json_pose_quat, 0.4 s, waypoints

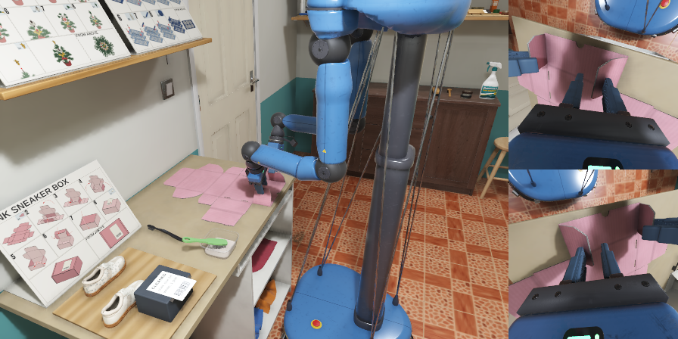R 377 -86 74, -3 42 -91, -3 91 42, 30. L 368 59 67, 1 -41 -91, -5 91 -41, 36. Base. Camera -152 1226 807, 38 -80 -46, -91 -41 -3
{"right": {"position": [0.377, -0.086, 0.074], "rotation": [0.012, 0.020, -0.977, -0.214], "gripper": 0.030}, "left": {"position": [0.368, 0.059, 0.067], "rotation": [0.001, 0.026, -0.977, 0.211], "gripper": 0.036}, "base": [0.000, 0.000, 0.000]}

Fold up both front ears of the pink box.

{"right": {"position": [0.376, -0.091, 0.086], "rotation": [0.007, 0.021, -0.978, -0.209], "gripper": 0.029}, "left": {"position": [0.366, 0.063, 0.077], "rotation": [-0.001, 0.027, -0.978, 0.205]}}
